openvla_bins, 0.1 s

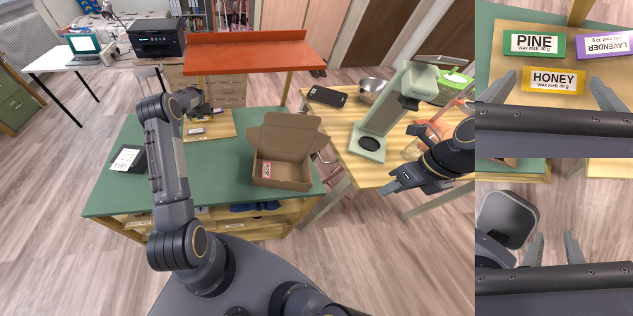R 415 86 461, -1 55 84, 98 -17 13, 30. L -201 -228 954, -9 17 98, 98 -14 11, 110. Base. Camera 650, 0 -62 -79

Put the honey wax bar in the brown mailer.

128 128 128 128 128 128 69 128 129 130 128 128 128 255 128 128 128
